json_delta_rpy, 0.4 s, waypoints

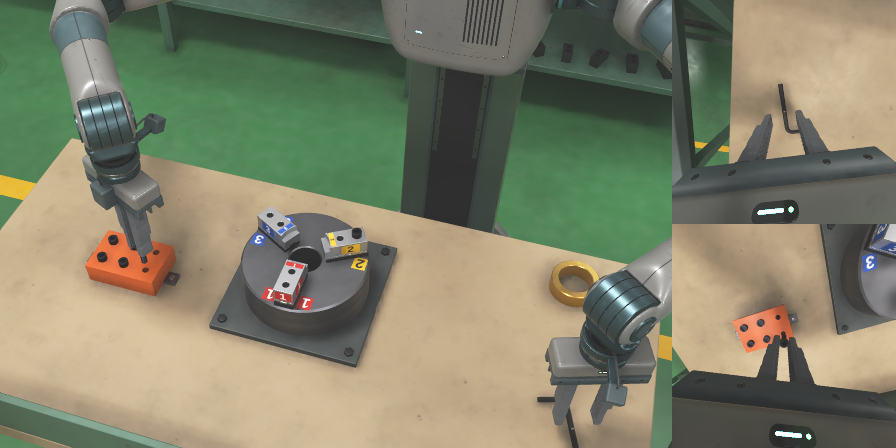R 616 -402 107, 0 0 -100, 43 90 0, 16. L 679 315 45, 0 0 -100, 32 -95 0, 44. Base. Camera 1361 171 1137, -63 -20 -75, -30 95 -1

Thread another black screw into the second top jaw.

{"right": {"position": {"x": -25.4, "y": 80.2, "z": 79.0}, "rotation": {"roll": -0.1, "pitch": 0.2, "yaw": 0.0}, "grip": 0.00}, "left": {"position": {"x": -0.1, "y": 0.4, "z": -0.1}, "rotation": {"roll": -0.1, "pitch": 0.0, "yaw": 0.0}}}
